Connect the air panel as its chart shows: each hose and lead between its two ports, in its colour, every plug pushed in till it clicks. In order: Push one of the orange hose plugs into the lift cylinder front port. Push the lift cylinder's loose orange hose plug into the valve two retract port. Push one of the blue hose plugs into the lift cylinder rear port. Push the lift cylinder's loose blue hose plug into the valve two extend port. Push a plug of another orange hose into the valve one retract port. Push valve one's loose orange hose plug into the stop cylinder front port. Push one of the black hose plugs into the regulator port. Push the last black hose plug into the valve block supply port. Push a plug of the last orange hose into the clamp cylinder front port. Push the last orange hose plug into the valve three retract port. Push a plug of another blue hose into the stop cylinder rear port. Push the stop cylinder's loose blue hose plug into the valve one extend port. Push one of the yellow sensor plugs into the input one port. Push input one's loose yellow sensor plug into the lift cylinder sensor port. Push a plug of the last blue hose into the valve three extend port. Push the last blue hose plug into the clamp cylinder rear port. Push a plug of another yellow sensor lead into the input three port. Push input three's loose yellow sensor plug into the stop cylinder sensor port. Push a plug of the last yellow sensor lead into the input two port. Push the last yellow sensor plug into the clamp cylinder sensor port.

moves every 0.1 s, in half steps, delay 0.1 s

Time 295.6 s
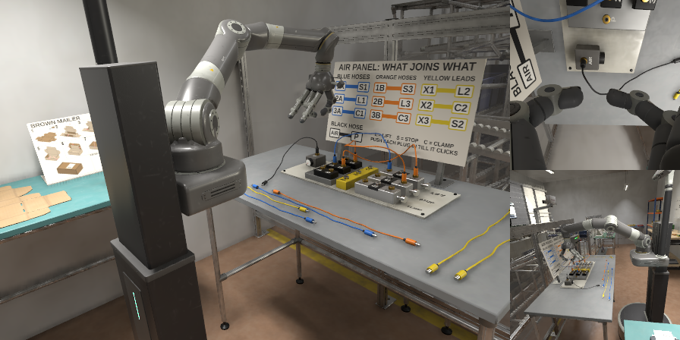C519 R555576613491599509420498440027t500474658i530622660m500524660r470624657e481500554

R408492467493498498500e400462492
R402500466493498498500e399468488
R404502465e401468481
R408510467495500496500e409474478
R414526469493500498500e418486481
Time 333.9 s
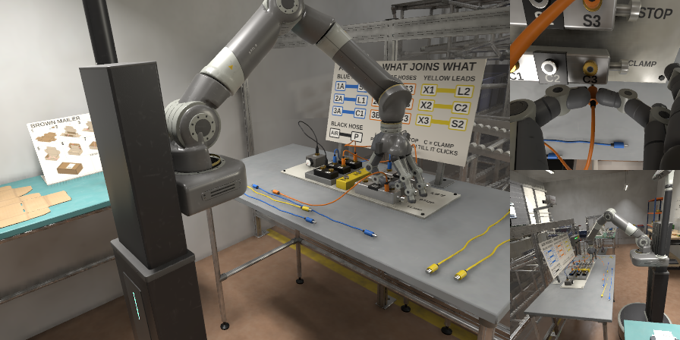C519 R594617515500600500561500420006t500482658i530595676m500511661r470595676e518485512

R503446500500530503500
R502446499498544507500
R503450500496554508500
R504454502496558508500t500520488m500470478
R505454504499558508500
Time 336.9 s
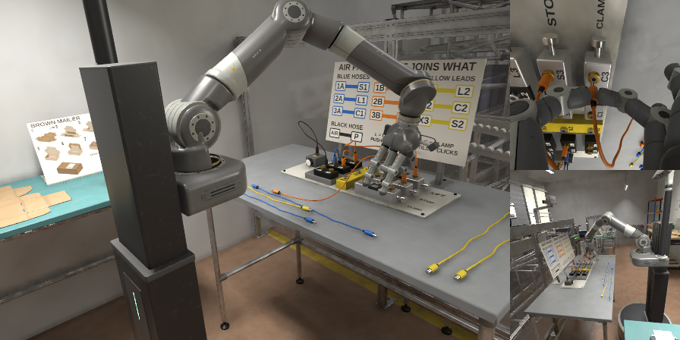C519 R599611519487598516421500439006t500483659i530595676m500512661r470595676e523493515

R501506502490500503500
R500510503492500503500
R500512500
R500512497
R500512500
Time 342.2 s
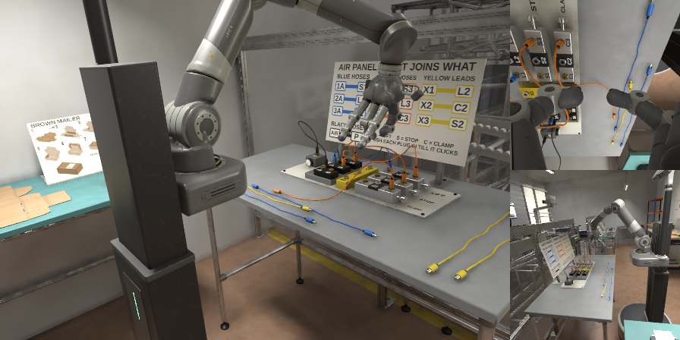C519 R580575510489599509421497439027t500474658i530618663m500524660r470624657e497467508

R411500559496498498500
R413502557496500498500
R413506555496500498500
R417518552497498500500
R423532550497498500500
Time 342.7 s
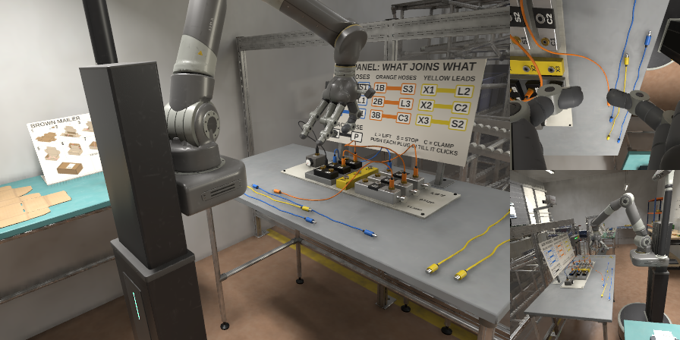C519 R555575525492600506421497439027t500474658i530619662m500524660r470624657e477458502

R430550547496500498500
R432562546498500497500
R432566543498498497500
R434568542
R435568543498500497500
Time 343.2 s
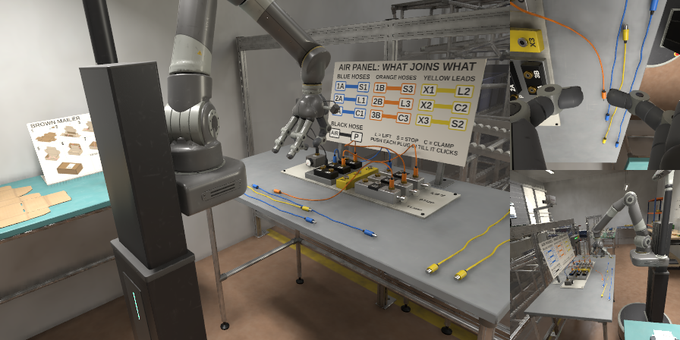C519 R535589539495600503421497438027t500474658i530619662m500524660r470624657e470457505

R435568543498500497500
R434568542498498497500
R435568541
R440566537499500498500
R451560531499500498500
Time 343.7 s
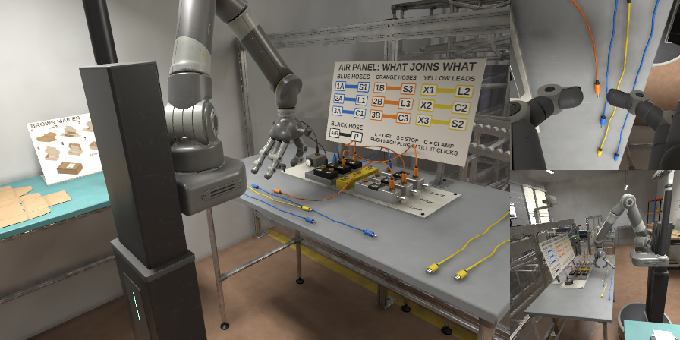C519 R517609551497600500422498438027t500474658i530619662m500524660r470624657e466463518

R464544522
R478526514502500499500
R489512506
hold
hold
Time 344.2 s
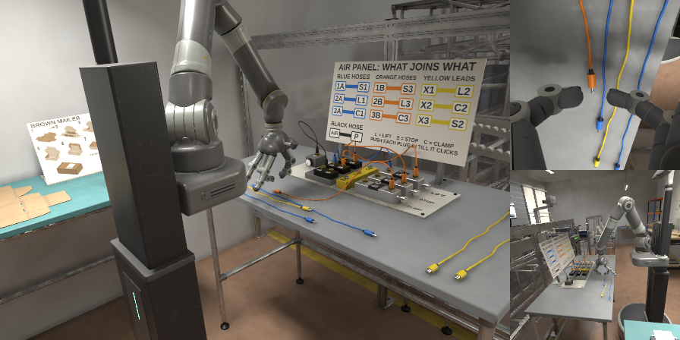C519 R509619556499600499421499438027t500474658i530619662m500524660r470624657e464468527

hold
R504516502500492500500t500505500m500495500
R506536505500484500500
R506548505500486500500m500495500
R502550503500490500500t500503500m500496500
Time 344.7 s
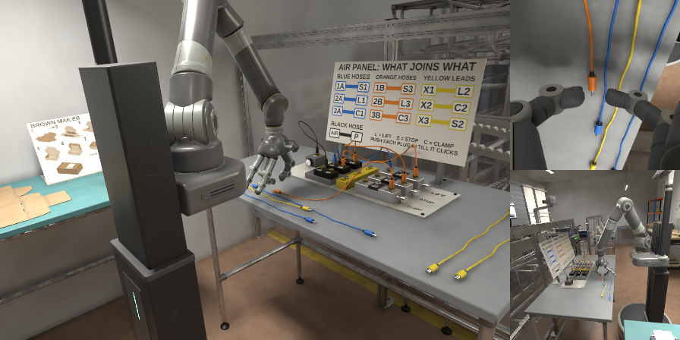C519 R509623557499600499425499433021t500477658i530619662m500521660r470624657e467470530

R501538502500494500500t500500499m500497498r500500501
R501524502t500505497i500503498m500490495r500496504
R505510504t500500499i500506495m500498499r500500501
R509502508t500504498i500503497m500493497r500496504
R506504505t500500502i500504496m500505503r500502498
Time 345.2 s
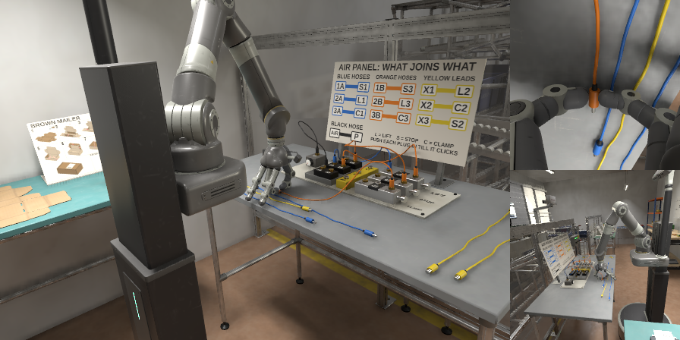C519 R510632558499600498429498430009t500480656i530621660m500513657r470623659e471476536

R500510500i500502498
hold
Rm500502501r500504496
hold
hold
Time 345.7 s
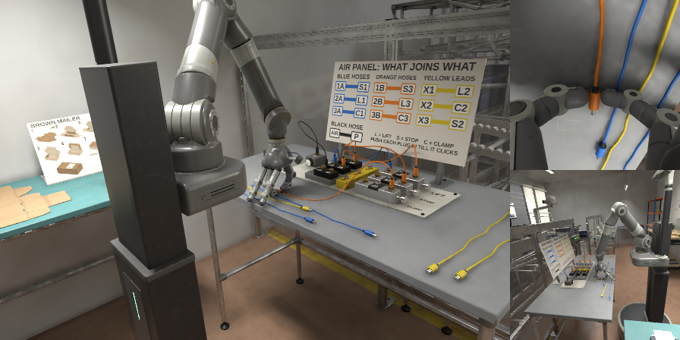C519 R511633558499600499429498430013t500481658i530625657m500517660r470622659e472477536

hold
Rt500504500m500496500r500503497
Rt500505500
Rt500505500m500495500
Rt500503498i500499501m500495497r500503497
Rt500510494i500494505m500483490r500500499
Rt500516489i500493506m500474482r500496503
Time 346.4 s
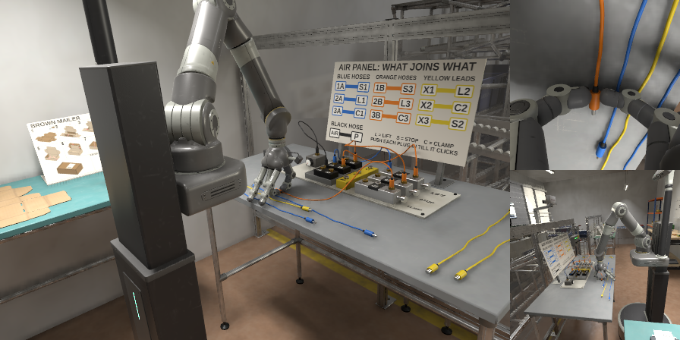C519 R511633558499600499429498430008t500483658i530624657m500515660r470621660e472476536

Rt500518488i500493506m500471480r500494505
Ri500492506m500472481r500494505
Ri500492506r500493505
Ri500492506r500493505
Ri500492505r500493505
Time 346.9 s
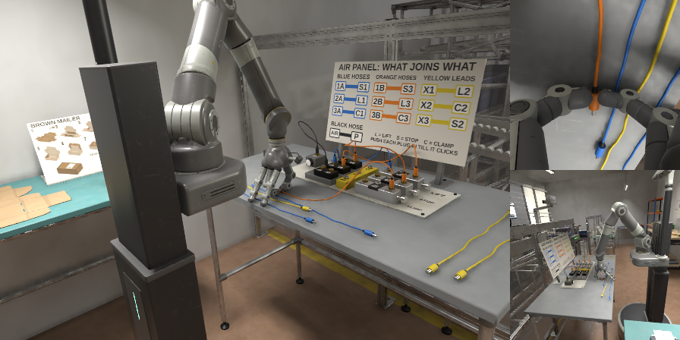C519 R511633558498600498429497430005t500485657i530615665m500513659r470615665e472477536

R501500502
R501486502502502499500i500492505r500493505
R501468502499506498500i500492505
R504452502498520497500i500492505
R509444506495536494500i500492505
R513448508492548493500i500492504
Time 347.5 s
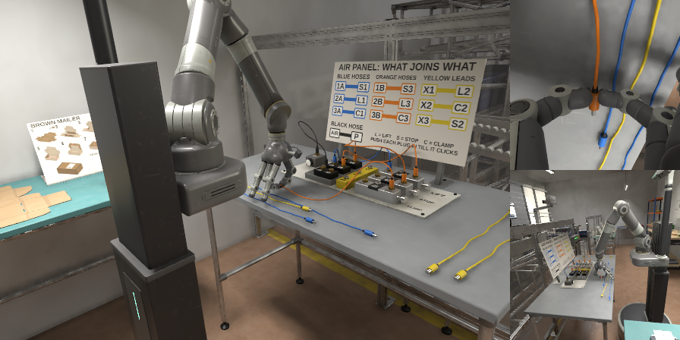C519 R511627558499600497424497435005t500485657i530605671m500513659r470608670e468473534

R517454510488556494500
R519456508486560495500
R521458512486562495500i500496501e474512515
R527468512488562497500
R534480515486562498500
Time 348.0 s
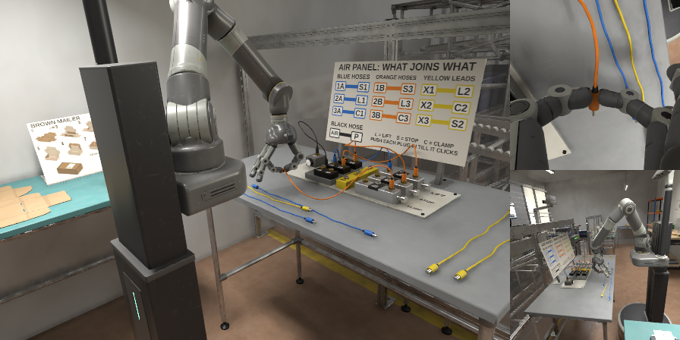C519 R516613561500599488401498483005t500485657i530596675m500513659r470608671e456473535

R540494517486560501500
R544504519487560502500
R547506520487560502500
R547506520488560504500
R547508520489560506500
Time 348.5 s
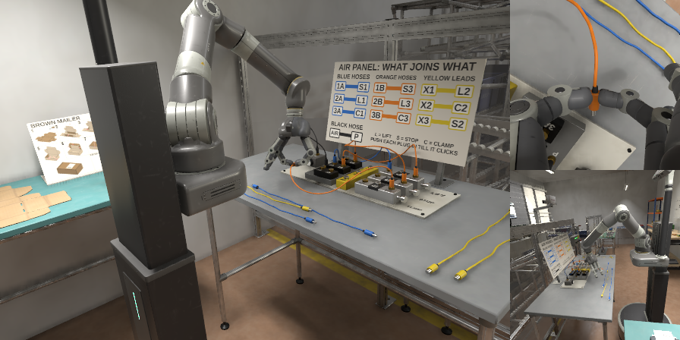C519 R527611565490597478409500541005t500485657i530594676m500513659r470608671e462485547

R548512517490558507500
R541522515493546508500
R530534513496530505500
R518544511500516503500
R512546509
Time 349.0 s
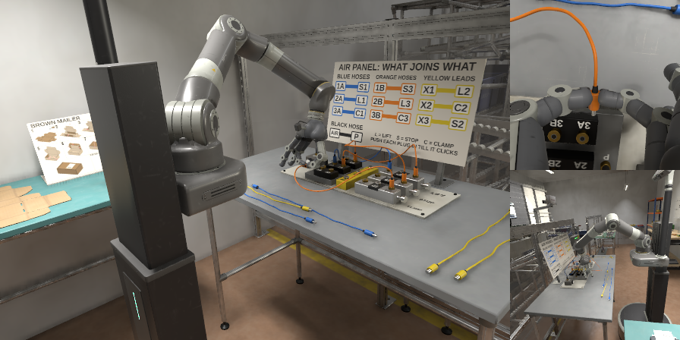C519 R538616570474594478437500578005t500485657i530594676m500513659r470608671e479498553

R510534507
R509516506
R506502505502500496500
R506494505505500494500
R508488507507500490500
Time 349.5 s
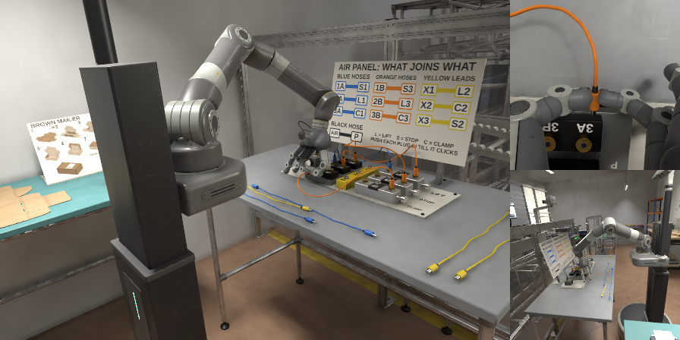C519 R540624572473594479439500579005t500485657i530594676m500513659r470608671e482504555

R510484507510500487500
R513478510512500483500
R517474512514500482500
R519476516514500482500
R518482514514500482500
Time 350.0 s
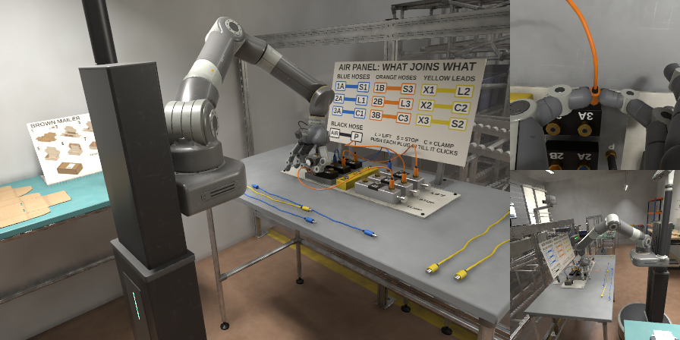C519 R542620573485598488439500579006t500484658i530594676m500514660r470608671e476498553

R517484512514500482500
R513486510512500483500
R512490509509500488500
R508492507504500492500
R505482504502498496500
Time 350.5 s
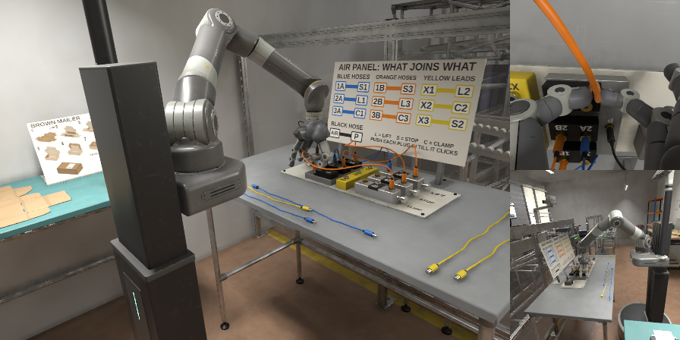C519 R546616576498600499439500579006t500484658i530594676m500514660r470608671e470492551

R503468500502492499500
R504454499500480500500
R503450498497466502500
R504450499495452504500
R508454497494444505500
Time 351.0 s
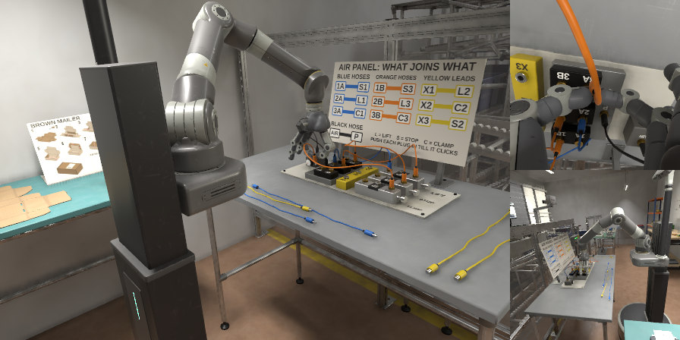C519 R547607577499600499428500569006t500484658i530594676m500514660r470608671e468487547

R508456497494442505500t500518488m500471479
R508458497492442503500e511482482
R509458498491442502500
R512462496491442502500
R520474490493442500500
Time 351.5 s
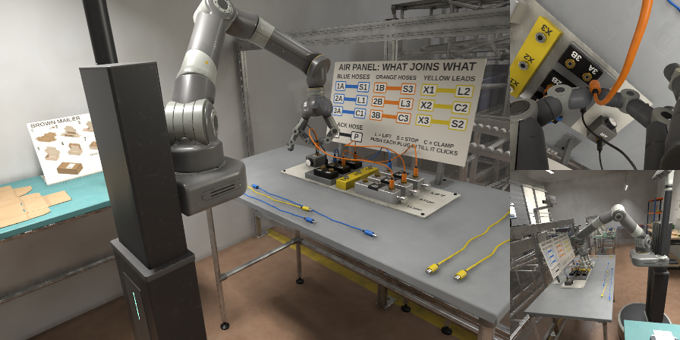C519 R549595576499600492402500520006t500484658i530594676m500514660r470608671e471482542

R526486488493442500500
R528502487492442499500
R526514488493442498500
R518526491495442496500
R511536494494444495500
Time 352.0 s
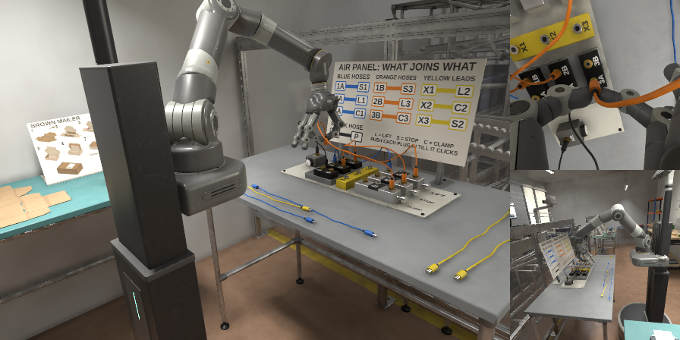C519 R556593573505599485407500464006t500484658i530594676m500514660r470608671e473481541

R506544495494448495500
R505550496496456495500t500520488m500470479
R505550496498472497500
R503546498499486498500
R500536500
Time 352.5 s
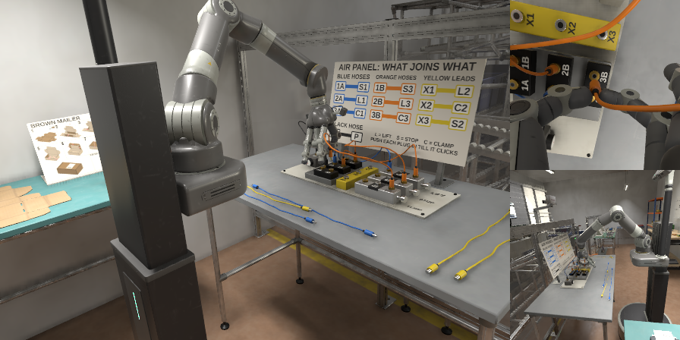C519 R559605571515598485431500428006t500485658i530594676m500514661r470608671e474484544

R500520500
R500508497
hold
hold
hold
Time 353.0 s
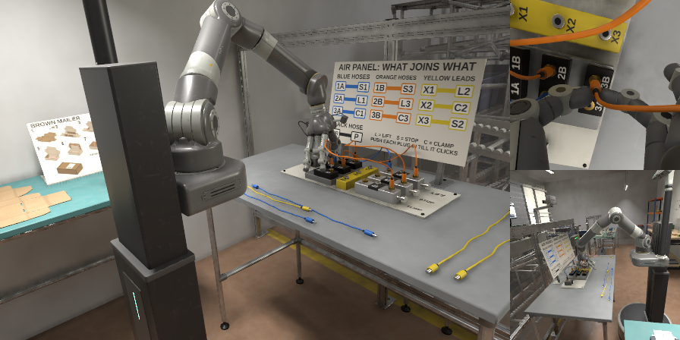C519 R559610571516598485432500426006t500485659i530594676m500514661r470608671e475487545

hold
R501504502501500504500
R501506502502500509500
R502510499502500509500
R500510500
R500510500
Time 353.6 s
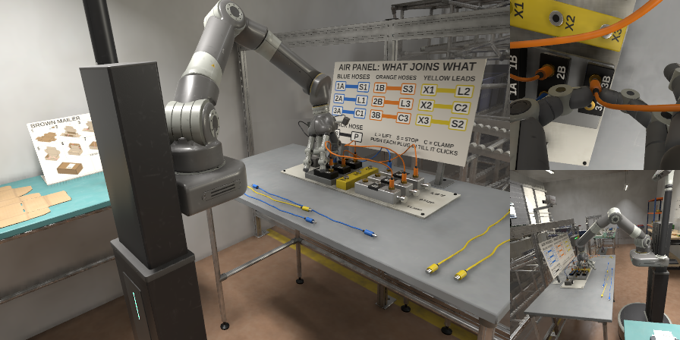C519 R559612571511598486432497426006t500485659i530594676m500514661r470608671e478487545

R498512501
hold
hold
hold
R500512500
R500518500
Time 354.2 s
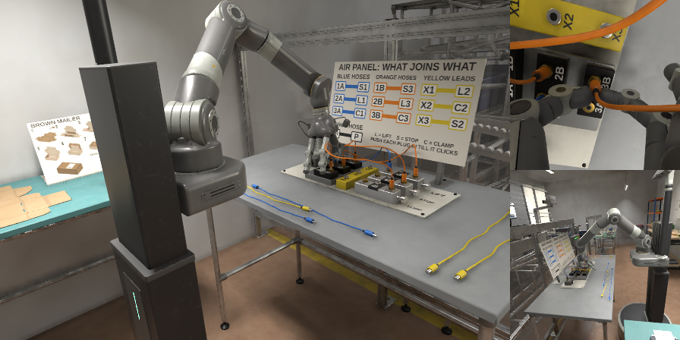C519 R559613571511598486432497426006t500485659i530594676m500514661r470608671e479488546

R500522500
R498524501
R498526501
R500526500e511510504
Re508506501
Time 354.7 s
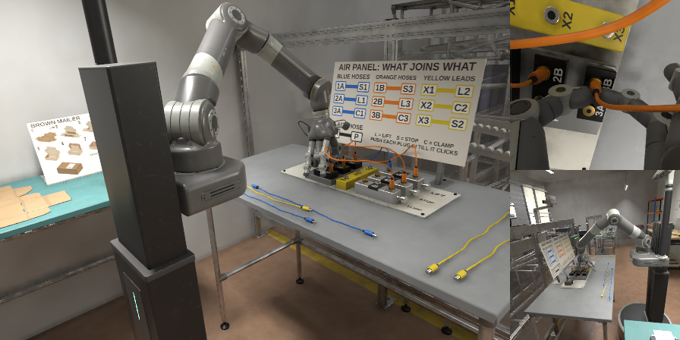C519 R559616571511598486432497426006t500485658i530594676m500515661r470608671e479490547

R500518500
R500510500
R500502500
R500500500
hold
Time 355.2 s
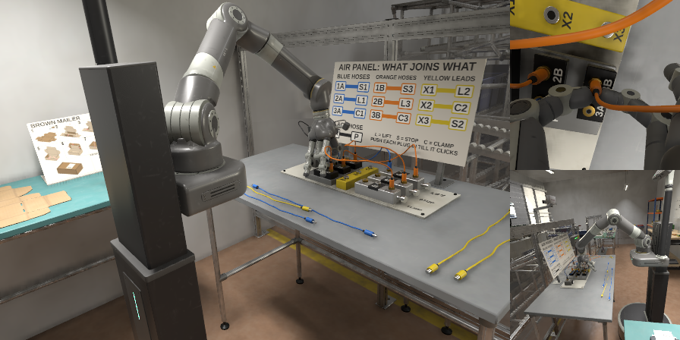C519 R559616571511598486432497426006t500485659i530594676m500514661r470608671e479489546

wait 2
Rt500517488i500504499m500471480r500502499
R500500500t500508493i500512494m500484489r500508494
Rt500497498i500522488m500500497r500511491
Rt500493499i500521486m500506499
Rt500492500i500516489m500507499r500509493
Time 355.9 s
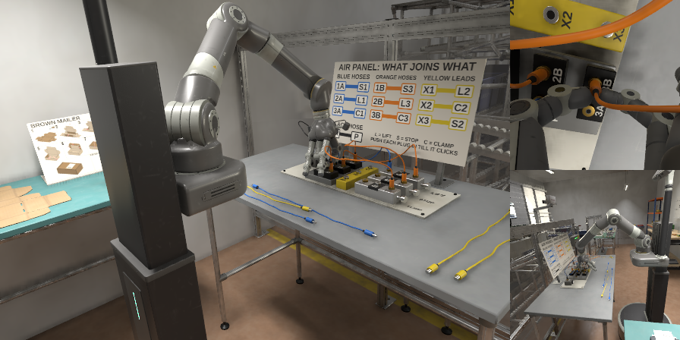C519 R559616571511598486432497426007t500484657i530610668m500514660r470612667e480489546

Rt500493501i500511491m500507501
Rt500497500m500503500
Rt500499500m500500501r500505496
Rm500499500r500505496
Rr500505496
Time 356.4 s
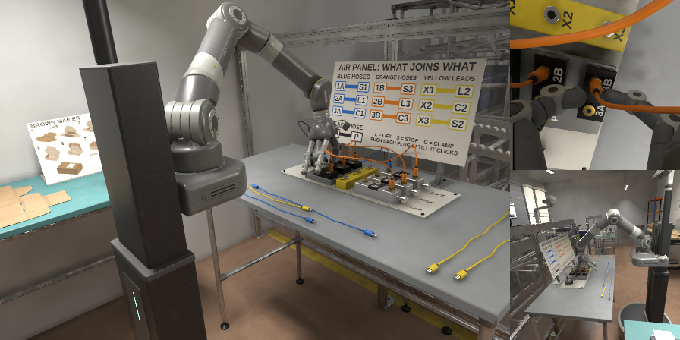C519 R559616571511598486432497426020t500477657i530624658m500521660r470619662e480489546

Rr500505495
hold
R500498500
hold
R500500500
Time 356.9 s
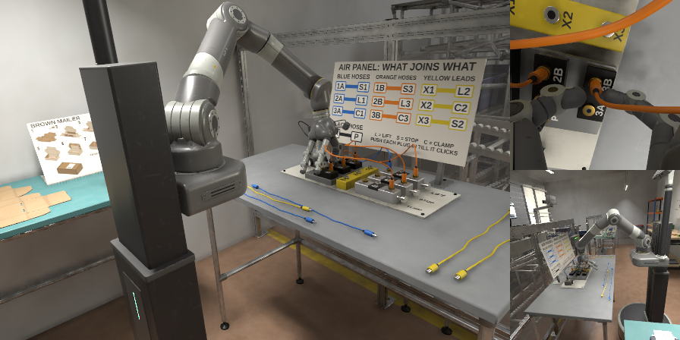C519 R559615571511598486432497426020t500477658i530624657m500520660r470624657e480489546

hold
hold
hold
hold
R495488504t500498500m500502500
R489472506t500497500m500504500
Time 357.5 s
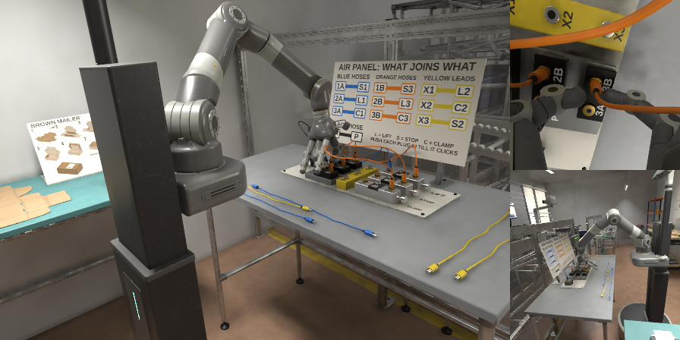C519 R559615571511598486432497426020t500477658i530624657m500520660r470624657e480489546

R478450501
R468432494t500498500m500502500
R460422477
R458418467
R461416461
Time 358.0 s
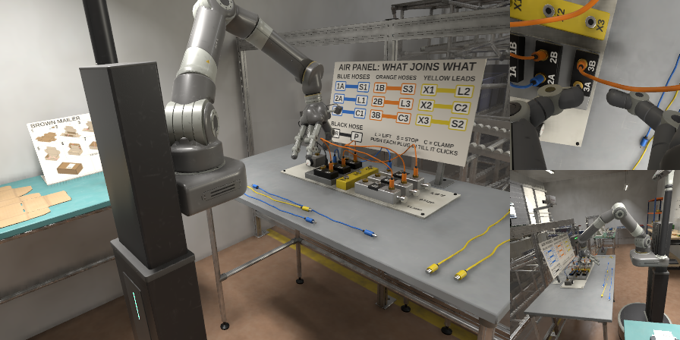C519 R551599569511599487433498426026t500474658i530624657m500524660r470624657e471479539

R470414460500502503500e474442432
R486418458501504504500
R501428452501504504500
R512450436501504504500
R519470421502504503500
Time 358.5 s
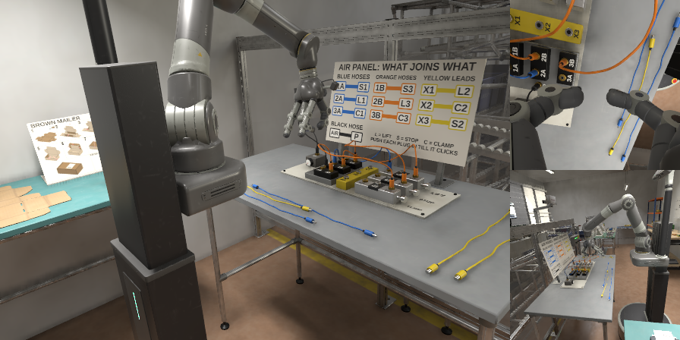C519 R546577557509599489431498428026t500474658i530624657m500524660r470624657e465464521

R524488405502504503500
R526496398502504503500
R525500399502506503500
R525500396
R525500396502504503500
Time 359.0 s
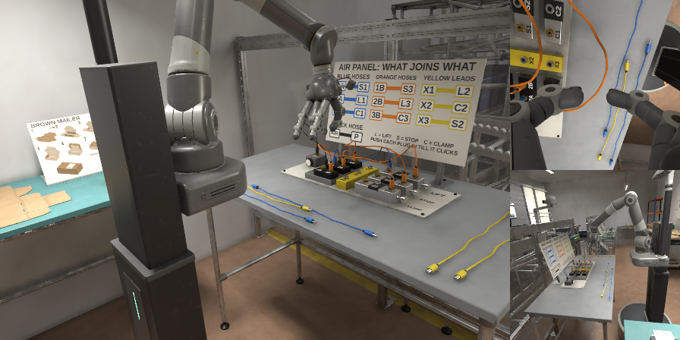C519 R552575530506599491428498431026t500474658i530624657m500524660r470624657e467458507

R524498398502504503500
R524500398502504503500
R525500396502504503500
R525500396501506502500
R525500396501506502500
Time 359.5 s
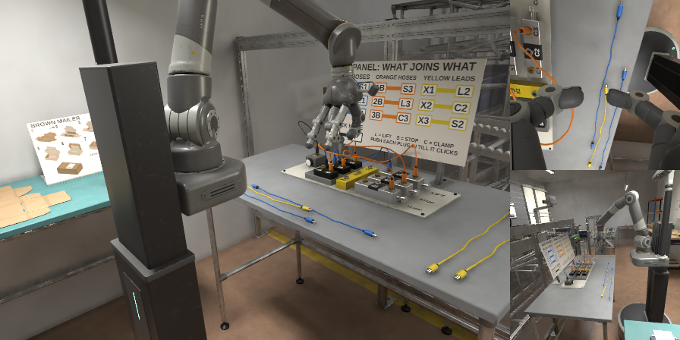C519 R559575501502600494426498433026t500474658i530624657m500524660r470624657e472455497

R523504400502504503500
R522512409502504503500
R517534430501504502500
R512556449503504500500
R506580471503504500500
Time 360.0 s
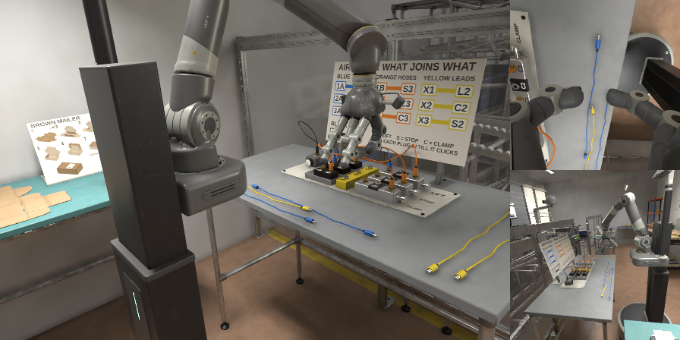C519 R564580478500600497423498436026t500474658i530624657m500524660r470624657e481457496

R504596485501504502500
R502604493
R502604496
R501596494
R501584494
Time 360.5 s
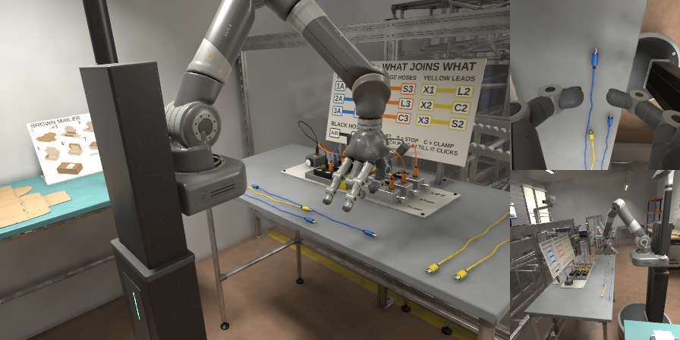C519 R565607474498600498422497438026t500474658i530624657m500524660r470625657e500468504

R500562497
R500540500
R498518501502500499500
hold
hold
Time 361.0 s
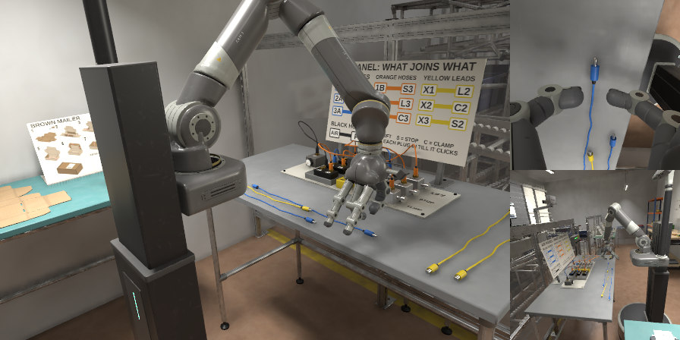C519 R565619473498600499422498438026t500474658i530624657m500524660r470625657e511475505

hold
R500518500500502500500t500498500m500502500
R500540500
R500554500500502500500
R500556500
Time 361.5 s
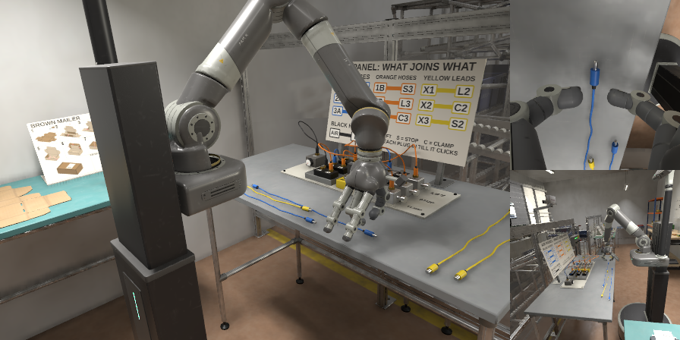C519 R565625473498600499421498439029t500473657i530624657m500525660r470625657e513477505

R500544500
R500526500
R500510500
R500502500499502498500
hold
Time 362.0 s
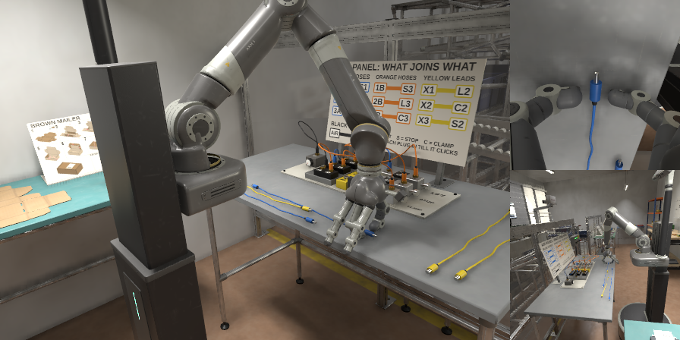C519 R565634473499600499421498439030t500473657i530624657m500526660r470625657e520483505

R500500500500500500500t500505501m500496500
Rm500495500
Rm500495500
Rt500504500m500495500
Rm500495500
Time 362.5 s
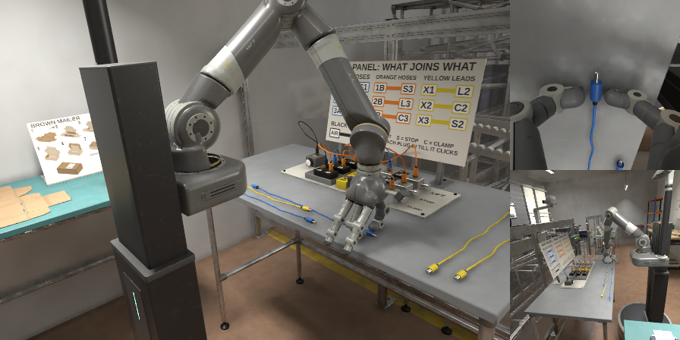C519 R565633473499600499421498439021t500477658i530624657m500521660r470625657e520483505

Rt500503500m500495500
Rt500503500m500495500
Rt500504500m500495500
Rt500504500m500499500
Rt500504500m500501500
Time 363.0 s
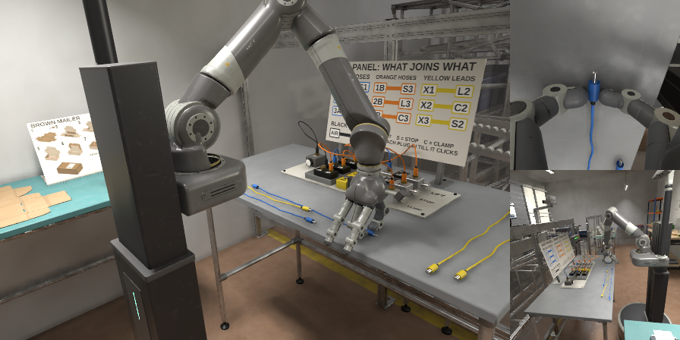C519 R565633473499600499421498439011t500480658i530624657m500514660r470625657e520483505

Rt500502498m500495497r500499501
Rt500508494i500495505m500483490r500496504
Rt500514490i500493506m500473482r500493506
Rt500517490i500493506m500473482r500492506
Rt500517490i500492506m500473482r500492506
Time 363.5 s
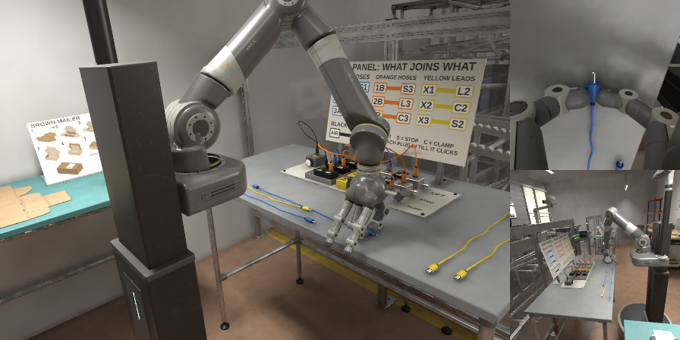C519 R565634473499600499421498439005t500482657i530619662m500511658r470620661e520483505

Ri500492506m500474483r500492506
Rt500517490i500492506r500492505
Ri500492505r500492505
Ri500492505r500492505
R500498500i500494504m500473482r500492505
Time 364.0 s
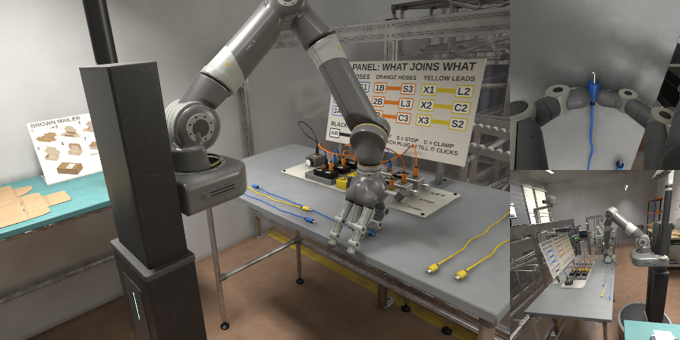C519 R565634473499600499421498439005t500483657i530608670m500511659r470608669e520483505

R500484500500498500500i500493504r500492505
R501468502500494500500i500495502r500491504
R503452508504482502500i500498501r500493503
R508440514506468505500i500497501r500495502
R514440519506456508500i500496502
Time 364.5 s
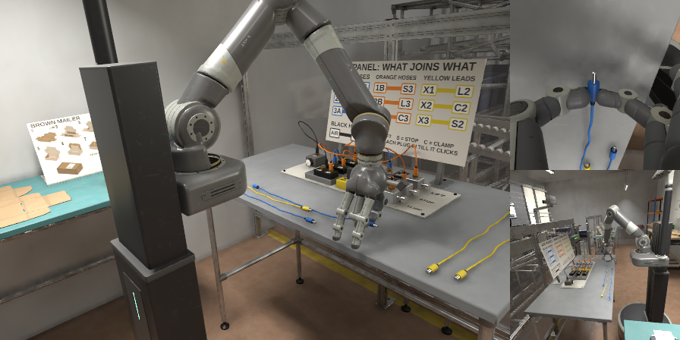C519 R566625474498600501427499432005t500483657i530601674m500511659r470596675e516479504

R516446525507446510500
R518452531507442512500
R521460534507442512500
R524476542505442514500
R529494548504444515500
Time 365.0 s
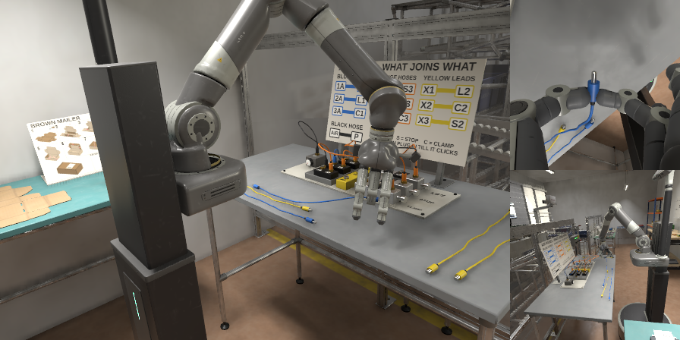C519 R570612482487599503472499404005t500483657i530597676m500511659r470595676e511474502

R531504554502444513500
R532506556502442513500
R530506557500442513500
R530508557497444512500
R530510557497446512500
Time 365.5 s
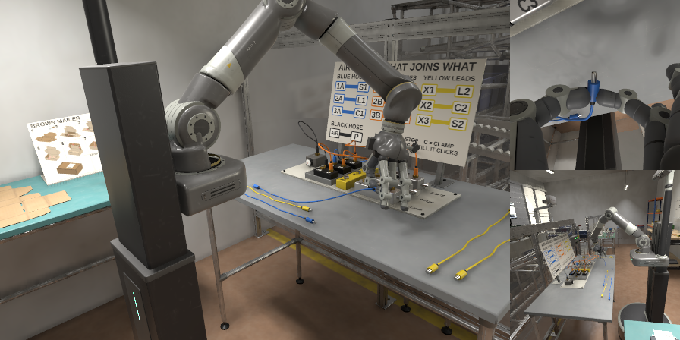C519 R579613497475597492527499404005t500483657i530597676m500511659r470595676e518483507

R528512551496448511500
R523524540496460508500t500519489i500498500m500472481
R518538531498476504500
R514546519498488501500e516544528
R513544510e514540525
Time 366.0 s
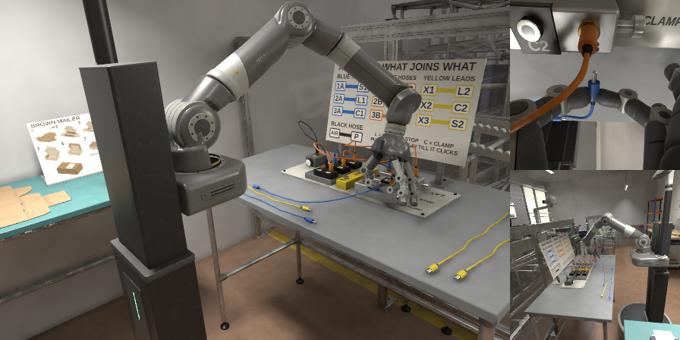C519 R585619508473594479560500420005t500483657i530594676m500511659r470595676e524495515

R510530507e511526512
R508514504e505512504
R505502504503500498500
R506494505505500494500
R506486505507500490500
